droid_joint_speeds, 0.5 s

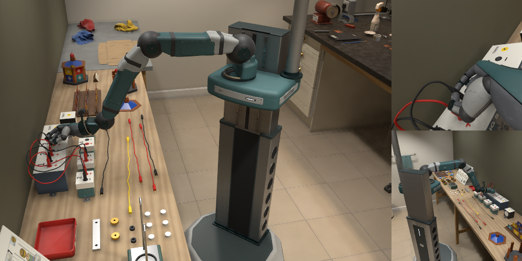R joints 47 78 75 -44 89, 608 -530 143, 95 -13 -27, -18 -97 -18, 0, tips 17 36 105, 19 55 108, 7 45 62. Torso joints 828. Base. Camera 1353 645 947, -72 -47 -50, -55 83 1

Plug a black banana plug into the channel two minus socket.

[0.00, 0.00, 0.00, 0.00, 0.00, 1.00, 0.000, 0.000, 0.000, 0.000, 0.000, 0.000, 0.000, 0.000, 0.000, 0.000, 0.000, 0.000, 0.000]
